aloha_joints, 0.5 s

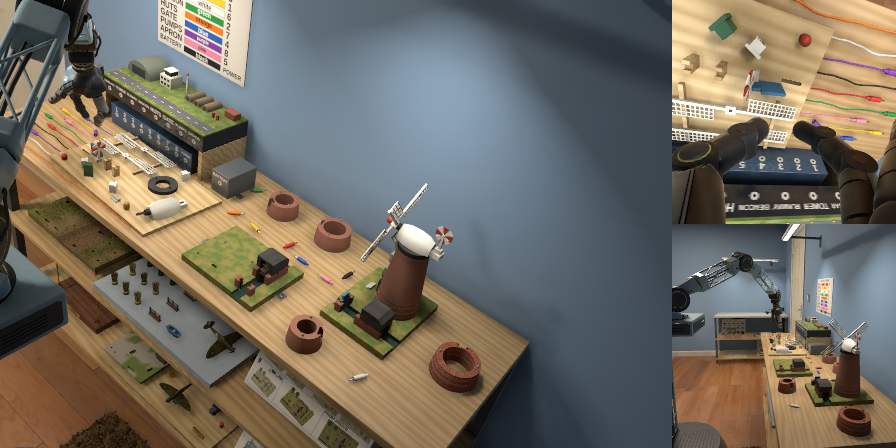R joints -34 58 17 68 -21 44 -44, 725 618 153, 17 15 -97, -17 98 12, 25, tips 0 -28 176, 30 119 162, 0 20 178, -30 125 157. Torso joints 578. Base. Camera -250 -865 1106, 70 41 -58, 60 -78 18
[-0.590, 1.008, 0.302, 1.186, -0.374, 0.767, -0.762, 0.16, 0.000, -0.028, 0.176, 0.030, 0.119, 0.162, 0.000, 0.020, 0.178, -0.030, 0.125, 0.157, 0.578, 0.000, 0.000, 0.000]

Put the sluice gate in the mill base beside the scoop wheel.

[-0.452, 1.036, 0.469, 1.239, -0.446, 0.702, -1.217, 0.01, 0.000, -0.014, 0.172, 0.030, 0.122, 0.160, 0.000, 0.004, 0.172, -0.030, 0.121, 0.160, 0.578, 0.000, 0.000, 0.000]
